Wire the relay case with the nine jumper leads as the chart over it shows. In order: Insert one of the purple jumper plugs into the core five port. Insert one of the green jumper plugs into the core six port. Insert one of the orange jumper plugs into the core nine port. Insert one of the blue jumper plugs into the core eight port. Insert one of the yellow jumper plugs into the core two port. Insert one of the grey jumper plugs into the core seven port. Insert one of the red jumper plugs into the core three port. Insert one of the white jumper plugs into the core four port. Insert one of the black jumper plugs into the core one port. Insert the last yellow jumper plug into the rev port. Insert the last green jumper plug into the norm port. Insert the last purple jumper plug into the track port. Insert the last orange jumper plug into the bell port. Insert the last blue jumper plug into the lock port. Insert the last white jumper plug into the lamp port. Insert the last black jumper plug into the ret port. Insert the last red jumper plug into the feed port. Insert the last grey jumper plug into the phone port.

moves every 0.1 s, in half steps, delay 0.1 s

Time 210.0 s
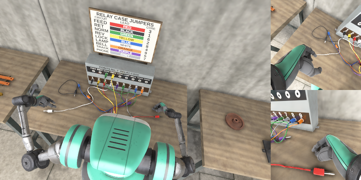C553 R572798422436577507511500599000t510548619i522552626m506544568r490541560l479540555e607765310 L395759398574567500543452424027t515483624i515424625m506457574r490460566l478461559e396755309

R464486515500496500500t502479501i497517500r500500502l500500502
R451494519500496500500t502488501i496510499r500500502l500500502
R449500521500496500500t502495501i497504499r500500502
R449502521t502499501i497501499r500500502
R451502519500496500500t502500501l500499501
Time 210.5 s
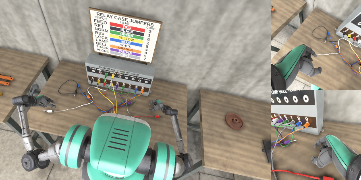C553 R563794425436576506508500600023t512520622i519573627m506544574r490541564l478540558e604766315 L395759398574567500543452424027t515483624i515424625m506457574r490460566l478461559e396755309

R449500519i498500499r500499501
R449500519500496500500r500499501
R449502519l501499501
R453502519500498500500
R464500515500498500500t501501501i499500499l501500500
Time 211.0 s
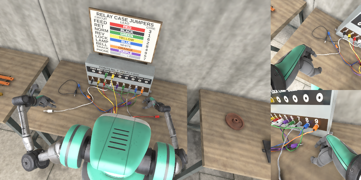C553 R550795430436577503505500600023t514520623i516573626m506544574r490540566l478539559e598768322 L395759398574567500543452424027t515483624i515424625m506457574r490460566l478461559e396755309

R475500510
hold
R496500503
hold
hold
hold
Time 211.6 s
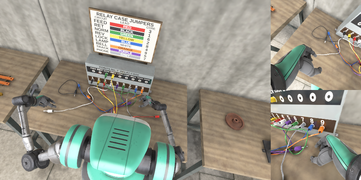C553 R544795433436577503504500600022t515521624i515573625m506544574r490540566l479539559e595768325 L395759398574567500543452424027t515483624i515424625m506457574r490460566l478461559e396755309

R484500503
R470500505
R461500507
R463502507500498500500
R463502507500496500500
R466502504500494500500
